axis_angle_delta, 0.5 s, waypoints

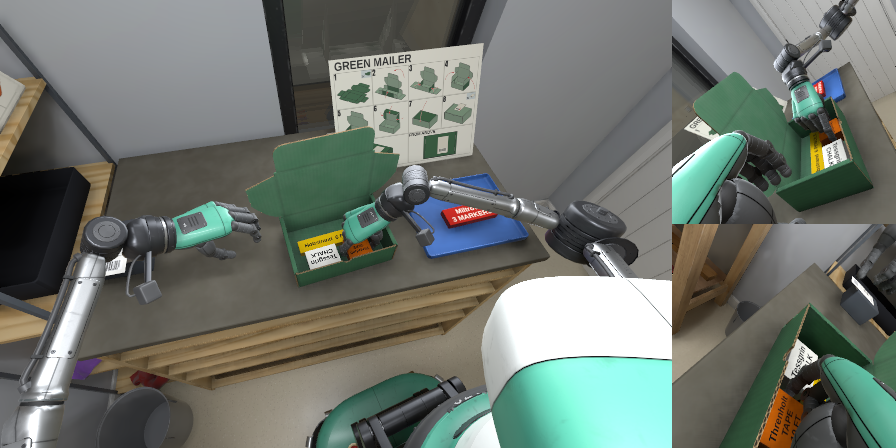R 480 -11 31, 6 -1 -100, 9 100 0, 35, tips 15 12 125, 15 80 125, 6 45 63, -10 43 56, -22 41 51. L 515 231 153, 6 -34 -94, -17 92 -34, 43, tips 15 -18 124, 21 -76 125, 4 -76 125, -12 -76 121, -27 -78 110. Base. Camera 175 176 679, 51 -21 -84, -38 -93 1

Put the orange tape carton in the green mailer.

right position: 0.0 -0.1 0.0; gripper: 4.2; thumb: 0.0 -0.5 0.0; index: 0.0 0.6 0.0; middle: 0.0 0.0 0.1; ring: 0.0 0.0 0.0; little: 0.0 0.0 0.0
left position: 0.0 0.0 0.0; gripper: 4.3; thumb: 0.0 -0.1 0.0; middle: 0.0 0.0 0.0; ring: 0.0 -0.1 0.0; little: 0.0 0.1 0.0
base: 0.0 0.0 0.0
